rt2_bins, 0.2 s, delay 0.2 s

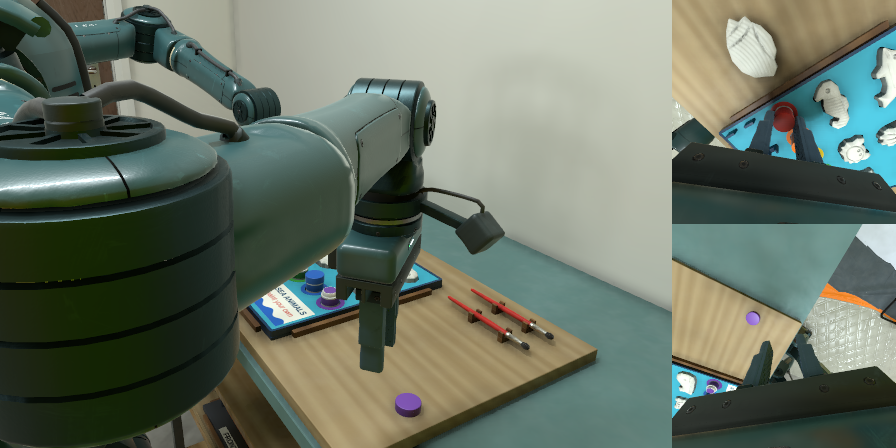R 329 -359 135, 0 0 -100, -77 -64 0, 33. L 419 118 60, 0 0 -100, 71 -70 0, 27. Base. Camera 71 -710 431, 48 80 -38, 86 -51 1

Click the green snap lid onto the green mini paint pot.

0 128 128 128 128 128 128 179 128 128 131 128 128 128 157 128 128 128
